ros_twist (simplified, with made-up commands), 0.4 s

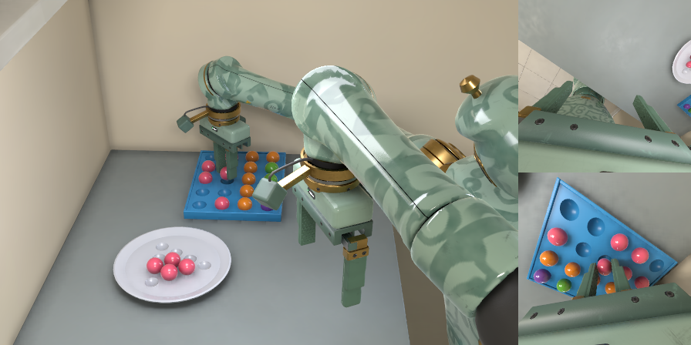R 338 -674 45, -1 -1 -100, 34 -94 0, 25. L 407 -66 282, 0 0 -100, 0 -100 0, 110. Base. Camera 704 503 813, -30 -79 -53, -93 36 -1

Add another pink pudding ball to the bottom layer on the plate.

right_twist: {linear: {x: 0.126, y: 0.137, z: 0.077}, angular: {x: 0.00, y: 0.00, z: 0.18}}
right_gripper: {position: 0.023}
left_twist: {linear: {x: 0.000, y: 0.000, z: 0.000}, angular: {x: 0.00, y: 0.00, z: 0.00}}
left_gripper: {position: 0.110}
cmd_vel: {linear: {x: 0.000, y: 0.000}, angular: {z: 0.000}}
